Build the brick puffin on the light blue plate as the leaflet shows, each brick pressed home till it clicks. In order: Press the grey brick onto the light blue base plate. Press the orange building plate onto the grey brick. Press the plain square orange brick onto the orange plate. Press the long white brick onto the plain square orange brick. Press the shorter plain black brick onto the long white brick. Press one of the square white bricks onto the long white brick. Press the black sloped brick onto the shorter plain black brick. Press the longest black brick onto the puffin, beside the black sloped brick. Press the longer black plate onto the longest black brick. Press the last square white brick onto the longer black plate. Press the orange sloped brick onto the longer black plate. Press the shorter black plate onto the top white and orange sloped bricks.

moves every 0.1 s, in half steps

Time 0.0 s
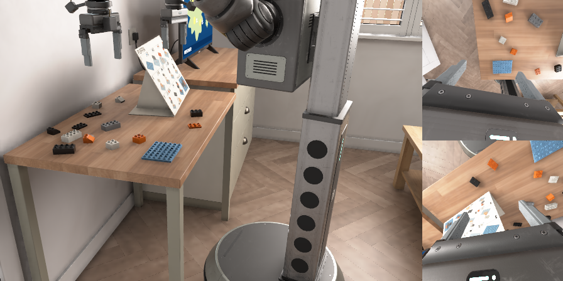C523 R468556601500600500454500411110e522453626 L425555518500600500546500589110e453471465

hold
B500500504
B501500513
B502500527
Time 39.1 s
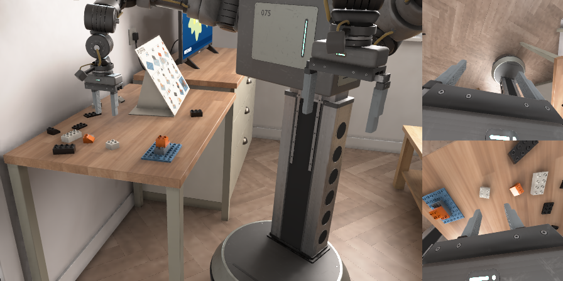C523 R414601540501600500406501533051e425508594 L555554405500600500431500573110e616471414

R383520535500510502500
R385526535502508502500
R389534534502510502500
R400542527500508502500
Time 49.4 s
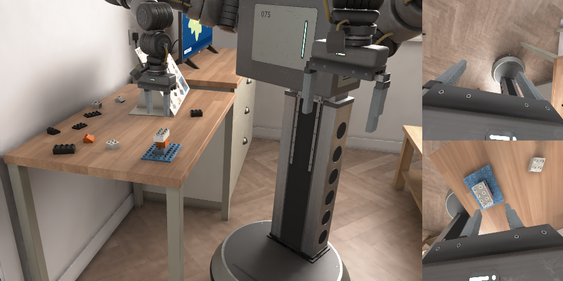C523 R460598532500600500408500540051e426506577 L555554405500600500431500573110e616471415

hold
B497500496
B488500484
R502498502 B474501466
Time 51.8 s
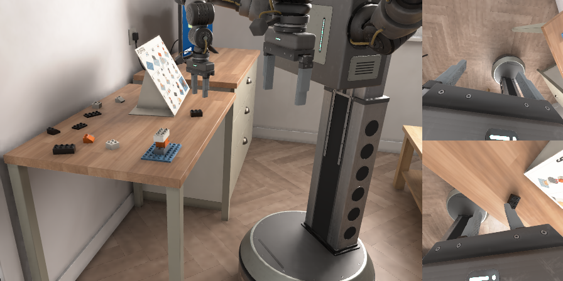C523 R491602599500600500435500576051e476509653 L538554441500600500460500592110e598471430

R494536555500540500500
R495534557500540500500
R495536557500540500500
R494540551500540500500
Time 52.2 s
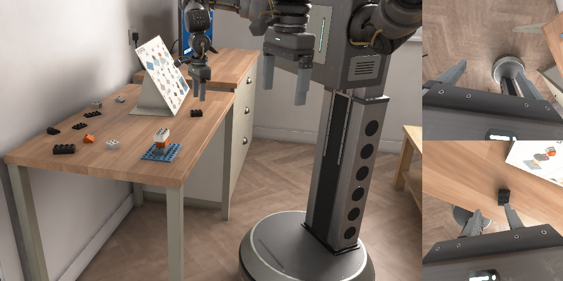C523 R490608608500600500455500589051e479516664 L538554441500600500460500592110e598471430

R496544542500538500500
R498542527500530502500
R499536515502520501500e501520504
R499524504502510500500e497510497
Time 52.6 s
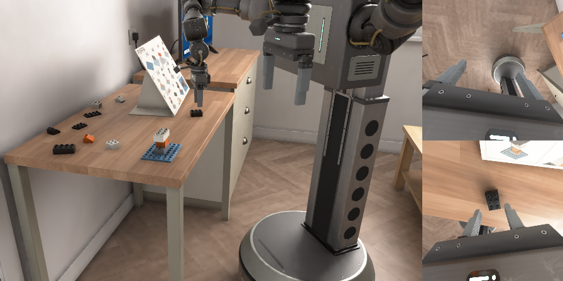C523 R489617616500600500478500598051e481522669 L538554441500600500460500592110e598472430

R498512500500504500500e500506498
R500504500
hold
hold
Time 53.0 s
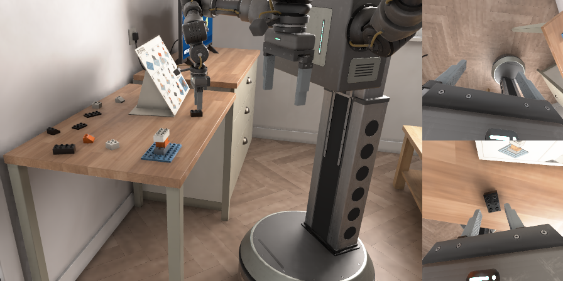C523 R489618616500600500480500598051e481522669 L538554441500600500460500592110e598472431

hold
hold
R500512502
R501522504
R499530504
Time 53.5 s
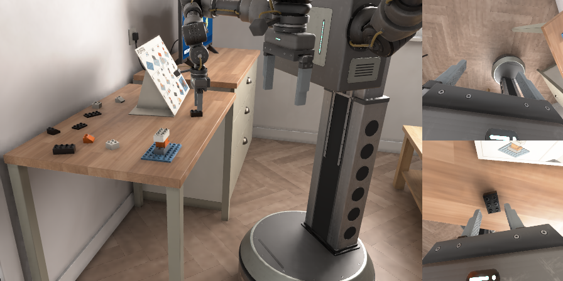C523 R489620616500600500480500598051e481524669 L538554441500600500460500592110e598472431

R499530502500500500494
R500526500
R502518500
R500512500
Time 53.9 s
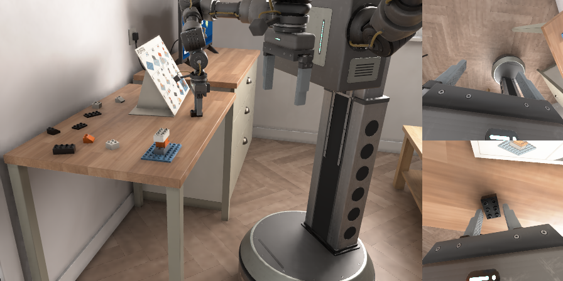C523 R489625616500600500480500598045e481527669 L538554441500600500460500592110e598472431

R500506500
hold
hold
R500500500500500500460
R500500500500500500460
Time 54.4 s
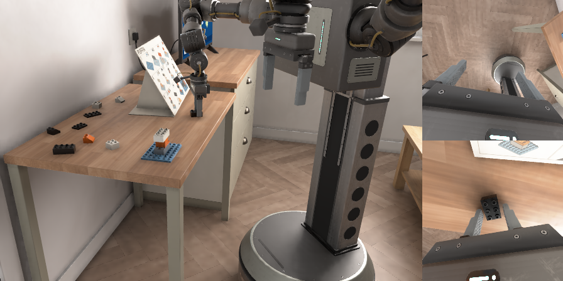C523 R489626616500600500480500598045e481528669 L538554441500600500460500592110e598472431

R500500500500500500460
R500500500500500500461
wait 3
R500502500
hold
hold
R500494500
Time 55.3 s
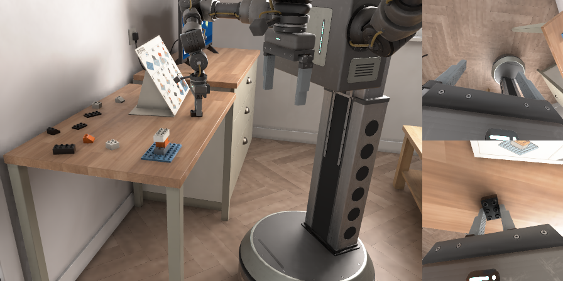C523 R489626616500600500480500598031e481528669 L538554441500600500460500592110e598472431

R500482500
R500460500
R502446500500498500500
R502448500500494500500
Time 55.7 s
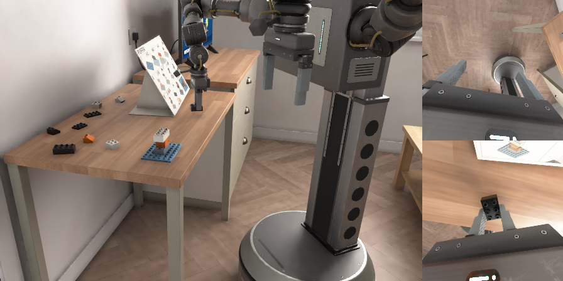C523 R489619616500600500479500598031e482524670 L538554441500600500460500592110e598472431

R500460500500488500500
R498474500502488500500
R500486500
R500494500
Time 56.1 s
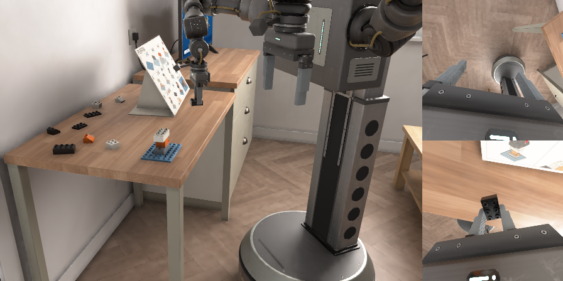C523 R489614616500600501473499596031e482520670 L538554441500600500460500592110e598472431

hold
hold
hold
B504500503
B514500512
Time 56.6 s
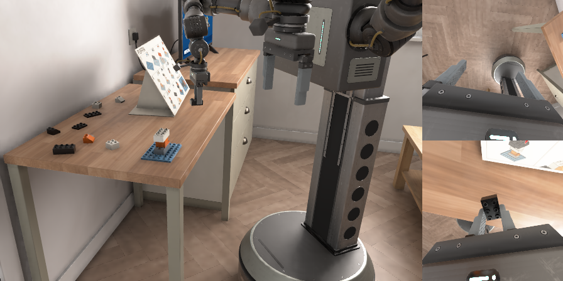C523 R489614616500600501473499596031e481520670 L538554441500600500460500592110e598472430

B529501526
R495502495500498498500 L495504495 B544502540
B554502548
B559503551
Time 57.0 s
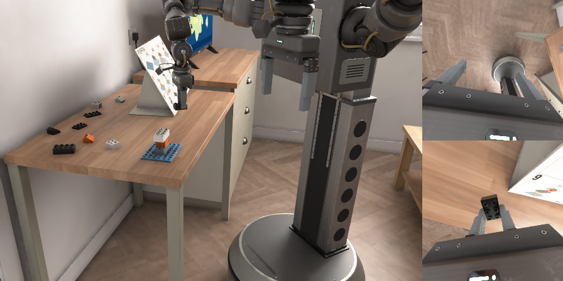C523 R470614597500600500463500593031e458520651 L536554428500600500452500588110e597472423

L502500498 B560503552
B553503546
B544502537
B532501527
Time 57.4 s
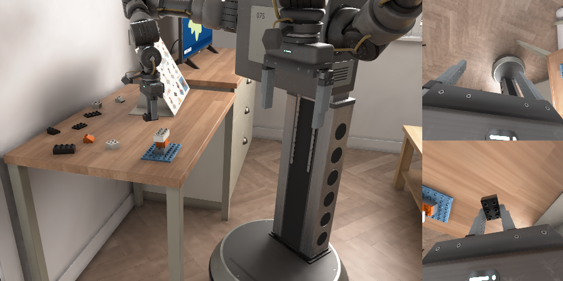C523 R447614567501600501451500587031e428520619 L536555409500600500440500580110e598472413

B517501513
R502498506 L500496506
hold
hold
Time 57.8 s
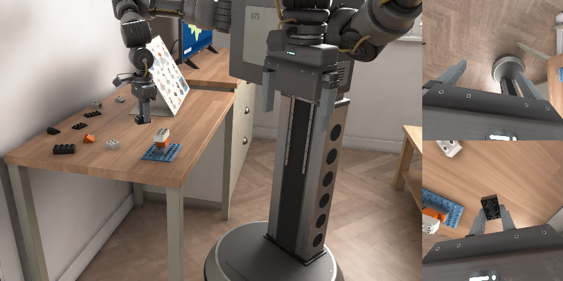C523 R444614562500600500448500586031e423520613 L537554406500600500438500578110e597472411

hold
L498504496
R500500498
hold
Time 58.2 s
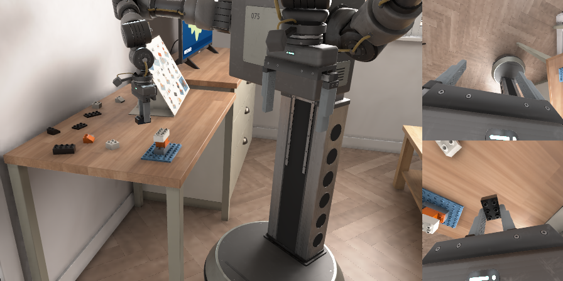C523 R444614562500600500449500586031e423520613 L536555406500600500438500579110e597472411

hold
hold
hold
R504496490500498500500
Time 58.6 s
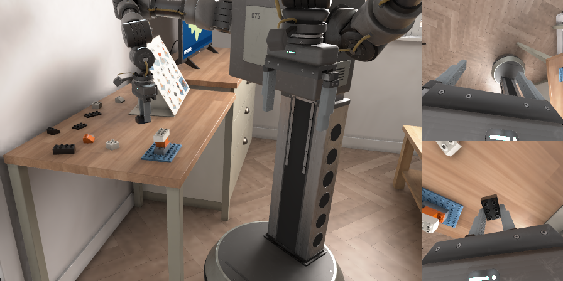C523 R444614562500600500449500586031e423520613 L536554406500600500438500579110e597472411

R511490480500496500500
R517482462500484500500
R521474447500472500500
R526468437500464500500
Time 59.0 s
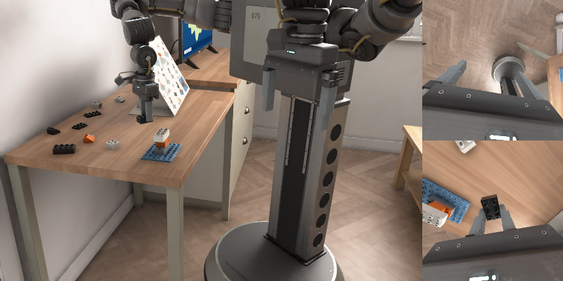C523 R447611556500600500441500581031e422518605 L536554406500600500438500579110e597472411

R528466437500460500500
R530464437500458500500e500458418
R530466439500458500500e506444418
R530468437500458500500e512448414
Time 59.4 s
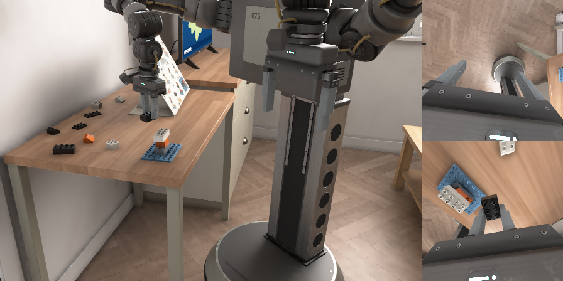C523 R451605545500600501423500564031e422510589 L536554406500600500438500579110e597472411

R530472435500458500500e512462422
R530480433498458500500e516478420
R530488431498458500500
R528500433500462500500
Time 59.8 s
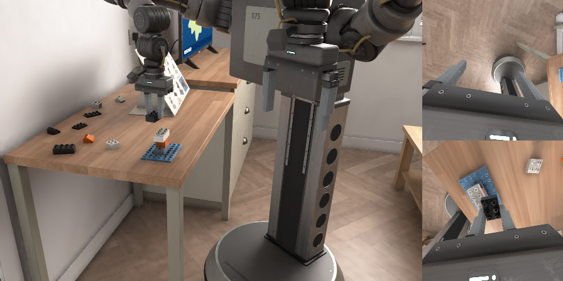C523 R457600533499600500408499540031e425505574 L537554406500600500438500579110e597472411

R528512437500464500500
R519520453500476500500
R511526472498488500500
R504522490
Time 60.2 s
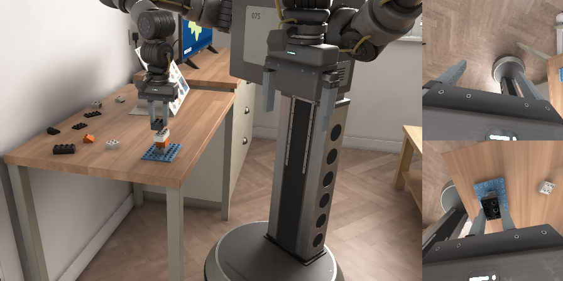C523 R462603521499600500402499520031e427507562 L537555406500600500438500579110e597472411

R500516498
R500508502500500500500
hold
hold
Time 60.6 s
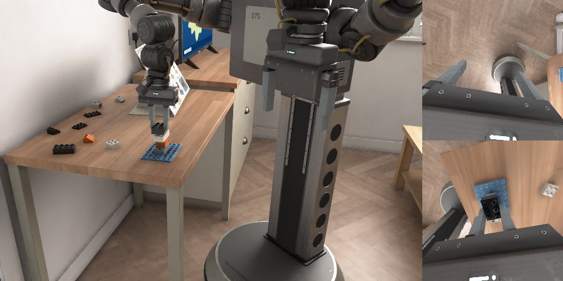C523 R462606521500600500402500520031e427509562 L536554406500600500438500579110e597472411

hold
hold
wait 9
R500504500
R500508500
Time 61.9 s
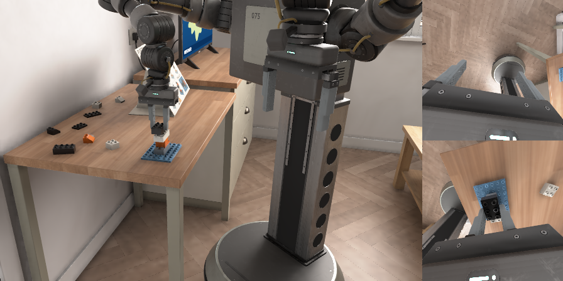C523 R462606521499600500402499520031e427509562 L536554406500600500438500579110e597472411

R502510500
R502508500
R500506500
R500506500
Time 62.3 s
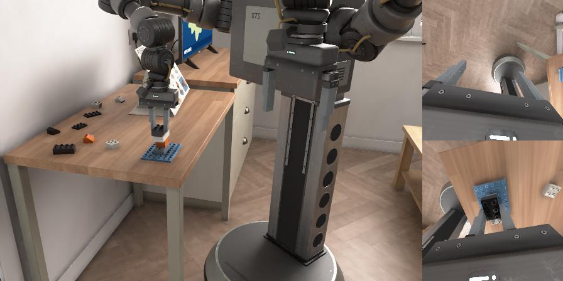C523 R462607521499600500402499520031e426511561 L536554406500600500438500579110e597472411

R500508502
R500508502
R500510502
R500514502
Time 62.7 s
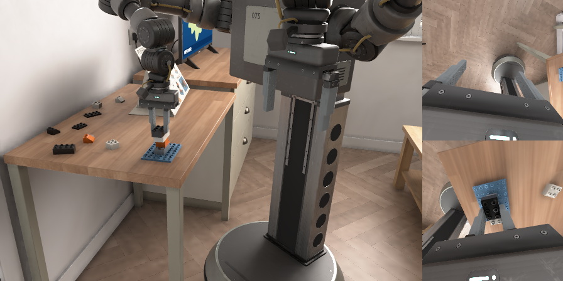C523 R462608521499600500402499520031e426512561 L537554406500600500438500579110e597472411

R500516502
R500516502
R500516502
hold
R500510502
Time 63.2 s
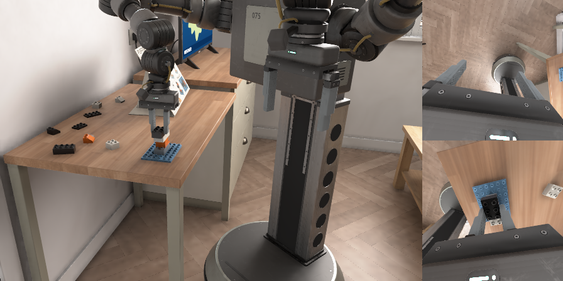C523 R462609521499600500402499520031e426512561 L537554406500600500438500579110e597472411

R500506502
R500504500
R500502500
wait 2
R500502500500500498516
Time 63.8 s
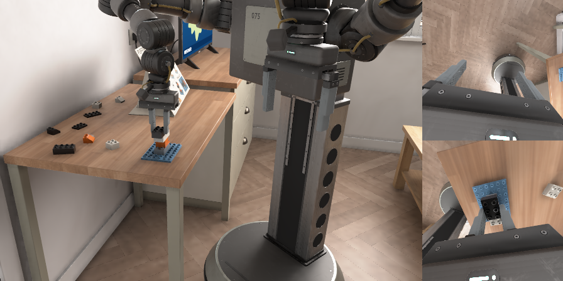C523 R462609521499600500402499520031e426512561 L536554406500600500438500579110e597472411

hold
hold
hold
R500498500
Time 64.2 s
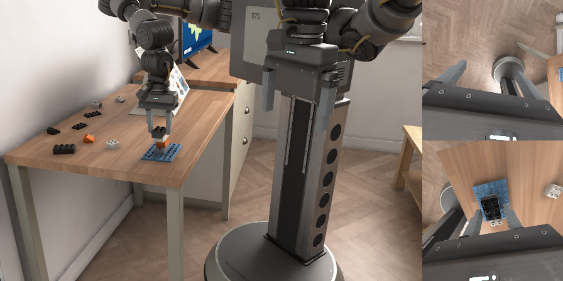C523 R462609521500600500402500520047e426513561 L536554406500600500438500579110e597472411

R500488500
R500474502500500502504
R498454502
R496440502500502500500e508446516
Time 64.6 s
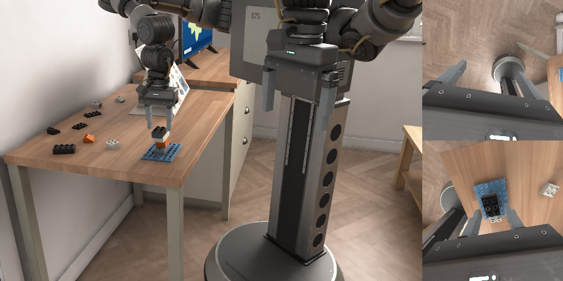C523 R462605521500600500402500520051e426509562 L536554406500600500438500579110e597472411

R480444505500508498500
R460458511500514500500
R431488518500522500500
R409512526500528500500
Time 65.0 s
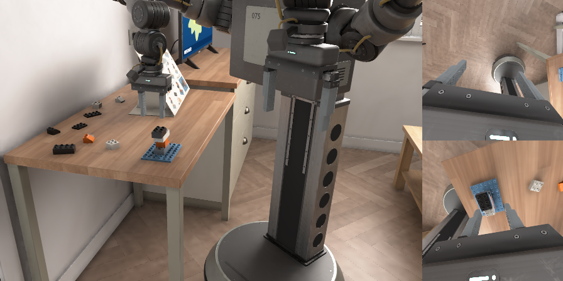C523 R457596522500600500403500526051e426502570 L537554406500600500438500579110e597472411

R395532531500534500500
R391542531500536500500
R395548529500536500500
R401554527500534500500e491536536
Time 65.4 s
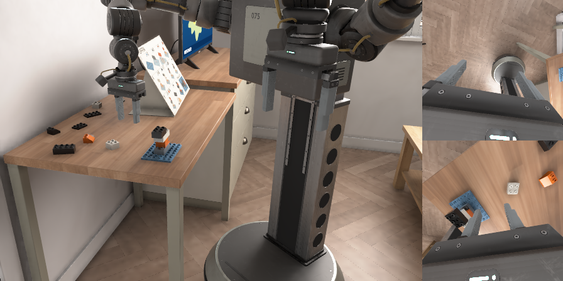C523 R435603528501600500413501549051e422509583 L536554406500600500438500579110e597472411

R417558524500530502500
R437558518500526502500
R462550511500518502500
R482540504
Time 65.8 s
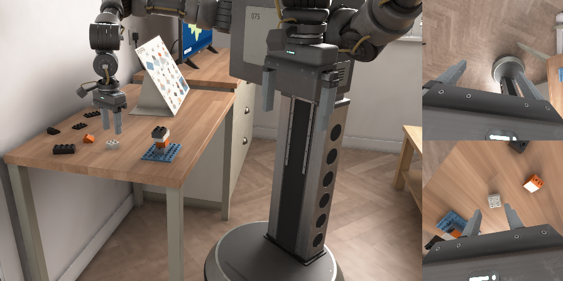C523 R422614532501600500423500564051e421516586 L536554406500600500438500579110e597472411

R494528500
R500516500500502500500
R500506500
hold
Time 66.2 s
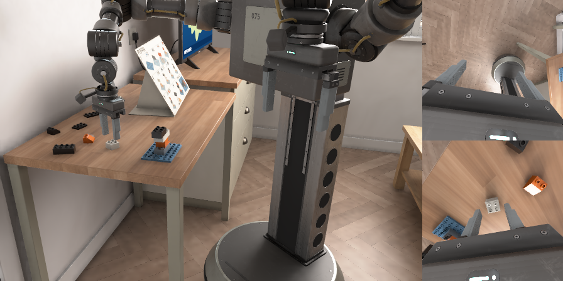C523 R421618532500600500424500565051e421519586 L536554406500600500438500579110e597472411

hold
R502512502
R502522502
R502530502
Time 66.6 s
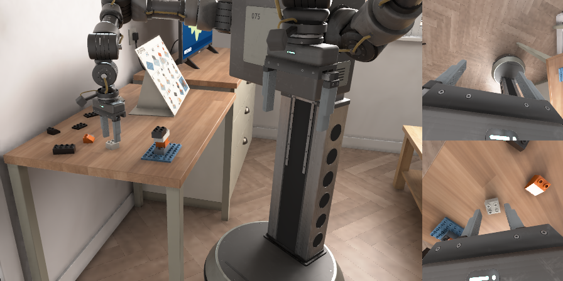C523 R421621533500600500424500565051e421520585 L536554406500600500438500579110e597472411

R500530502500502500494
R500526502
R500520500
R500510500
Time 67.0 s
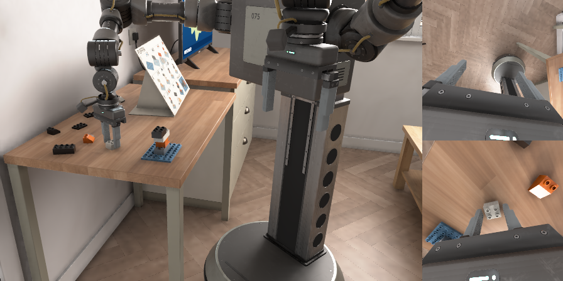C523 R421626533500600500425500566045e421524585 L536554406500600500438500579110e597472411

R500506500
hold
R500502500
hold
R500500500500500500460
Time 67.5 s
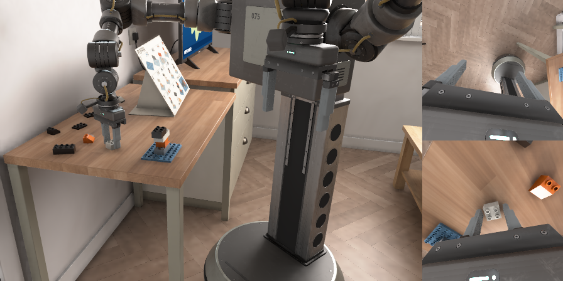C523 R421626533500600500425500566045e421524584 L536554406500600500438500579110e597472411

R500500500500500500460
R500500500500500500460
R500500500500500500466
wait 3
R500502500
hold
hold
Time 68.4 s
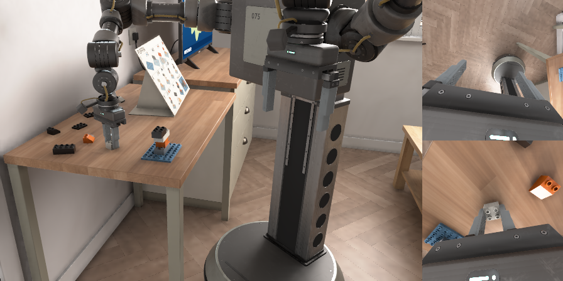C523 R421626533500600500425500566031e421525584 L537554406500600500438500579110e597472411

R500492500
R500478500
R500450500
R506428500500498500500
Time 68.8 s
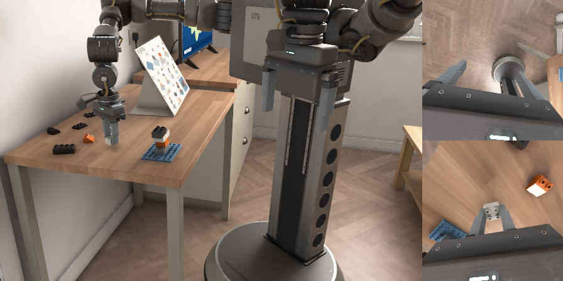C523 R421622533501600500425500566031e421522585 L536554406500600500438500579110e597472411

R524414499500488500500e506440510
R548414495500478500500e508436502
R574422494502470500500
R594434493502466498500
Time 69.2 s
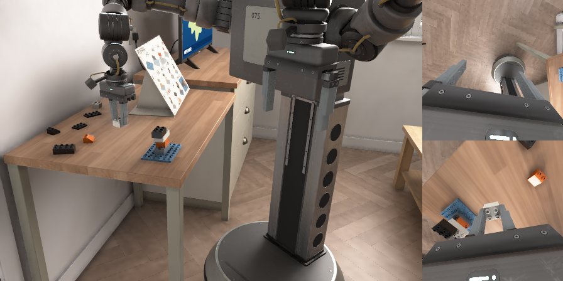C523 R431605532500600500416500554031e422511587 L536554406500600500438500579110e597472411

R606444493502462498500
R612452491500462498500
R610460491500464500500
R606470491500466498500
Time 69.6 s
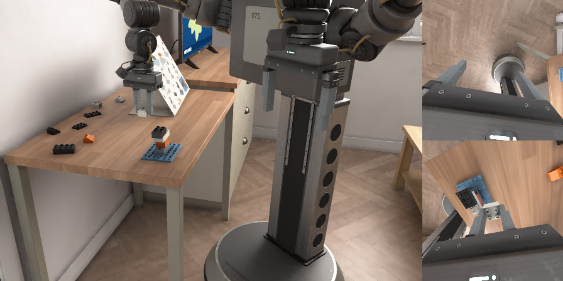C523 R449597531500600500406500535031e424503580 L536554406500600500438500579110e597472411

R590492492500472498500
R568514494502480498500
R540530497500488498500e505512460
R518532498e503520474
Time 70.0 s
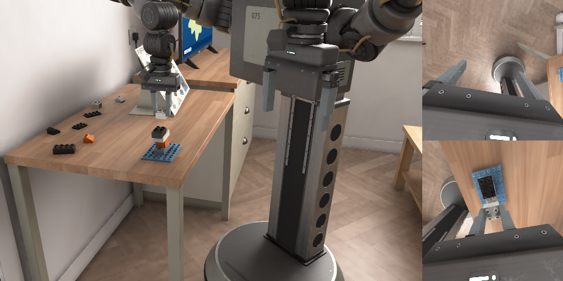C523 R463597529500600501402500520031e426503569 L537554406500600500438500579110e597472411

R506526500500498500500
R502516500
R500508500
hold
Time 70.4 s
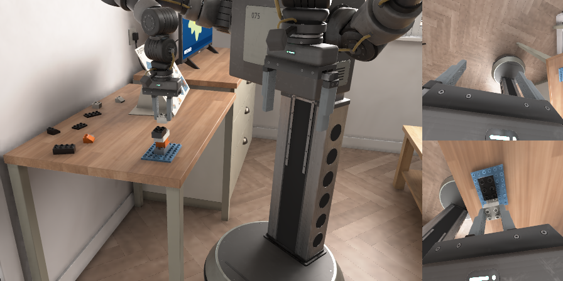C523 R464601529500600501402500519031e426505568 L536554406500600500438500579110e597472411

hold
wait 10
R500506500
R498512500
R498516498
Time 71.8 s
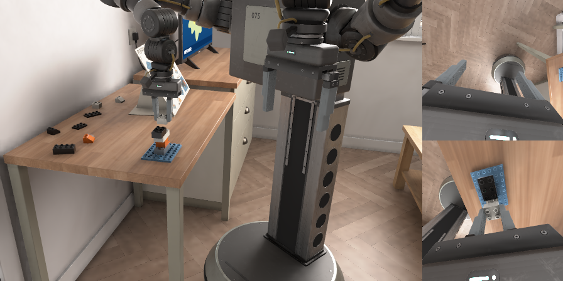C523 R464602529500600501402500520031e425506567 L536554406500600500438500579110e597472411

R500518498
R500518496
R500518496
R500514498
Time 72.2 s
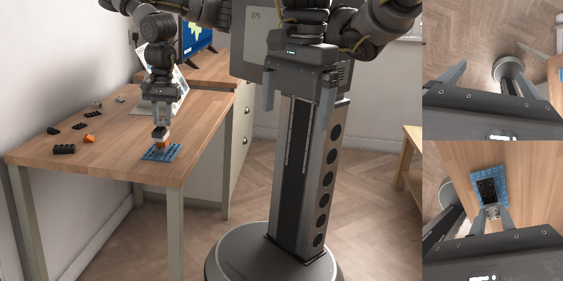C523 R464606529500600501402500520031e425510566 L536554406500600500438500579110e597472411

R500510500
R500508500
R500508500
R500508500
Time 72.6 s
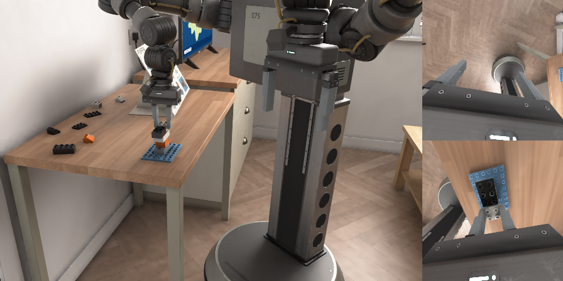C523 R464608529500600501402500520031e425511566 L536554406500600500438500579110e597472411

R500506500
R500510500
R500514500
R500516500
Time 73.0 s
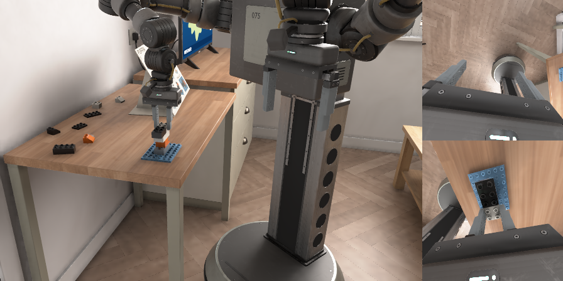C523 R464609529500600501402500520031e425512566 L537554406500600500438500579110e597472411

R500516498
R500516498
hold
R500512500
